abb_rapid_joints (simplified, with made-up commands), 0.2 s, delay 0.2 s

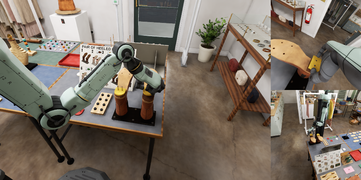R joints 41 8 117 -15 -94 43, 455 -358 231, 19 9 -98, 9 -99 -8, 31, tips 22 22 133, 22 90 134, 8 54 77, -13 52 68. Torso joints 759. Base. Camera -103 -450 714, 73 21 -65, 29 -96 1
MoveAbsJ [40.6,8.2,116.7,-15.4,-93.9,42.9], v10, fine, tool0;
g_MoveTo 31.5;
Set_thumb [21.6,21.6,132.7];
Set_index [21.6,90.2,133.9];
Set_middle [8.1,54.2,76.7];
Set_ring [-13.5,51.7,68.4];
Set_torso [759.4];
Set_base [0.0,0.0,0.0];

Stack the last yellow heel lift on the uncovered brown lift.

MoveAbsJ [40.6,7.6,115.7,-15.4,-92.2,43.4], v30, fine, tool0;
g_MoveTo 16.3;
Set_thumb [22.3,29.7,130.8];
Set_index [22.5,83.6,132.4];
Set_middle [8.1,54.2,76.6];
Set_ring [-13.4,51.7,68.4];
Set_base [-0.2,0.0,0.0];
